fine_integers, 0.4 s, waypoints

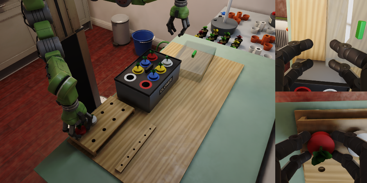R 439 -393 69, 0 0 -100, 0 100 0, 31, tips 19 -23 146, 18 24 146, -18 24 146, -18 -25 146. L 502 311 199, 0 0 -100, 100 8 0, 25, tips 19 20 146, 18 -20 146, -18 -21 146, -18 21 146. Base. Camera 934 -642 774, -43 56 -71, 82 58 -3
43892,-39347,6949,7,-31408,-22,3136,1883,-2345,14638,1842,2391,14636,-1842,2404,14648,-1842,-2468,14631,50170,31098,19915,-21262,-23087,33,2469,1857,2029,14606,1842,-2040,14627,-1842,-2065,14632,-1842,2082,14631,0,0,0

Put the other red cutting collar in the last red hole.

43890,-39328,7702,2,-31409,-15,2508,1783,-2192,14643,1842,2050,14647,-1842,1994,14661,-1842,-1873,14634,50166,31104,19914,-21265,-23091,41,2472,1858,2038,14605,1842,-2052,14622,-1842,-2077,14627,-1842,2098,14629,-1,-6,4
